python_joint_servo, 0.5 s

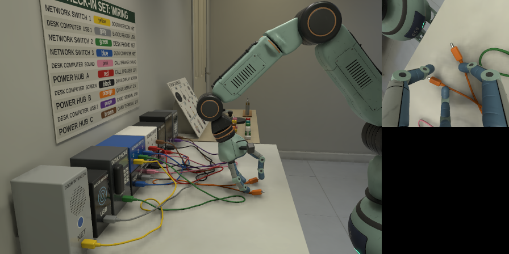R joints -7 19 103 -3 74 -1, 345 39 25, -47 -8 -88, 87 16 -47, 57, tips 0 -33 146, 34 18 146, -32 19 146. Torso joints 115. Base. Camera 354 903 381, 18 -96 -22, -98 -19 -1
arm.servo_j([-0.126, 0.332, 1.800, -0.046, 1.293, -0.022])
arm.gripper.move(0.057)
arm.move_thumb(0.000, -0.033, 0.146)
arm.move_index(0.034, 0.018, 0.146)
arm.move_middle(-0.032, 0.019, 0.146)
torso.move(0.115)
base.move(0.000, 0.000, 0.000)

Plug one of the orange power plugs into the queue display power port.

arm.servo_j([-0.138, 0.392, 1.666, -0.088, 1.484, -0.051])
arm.gripper.move(0.046)
arm.move_thumb(0.000, -0.021, 0.146)
arm.move_index(0.025, 0.014, 0.147)
arm.move_middle(-0.036, 0.021, 0.146)
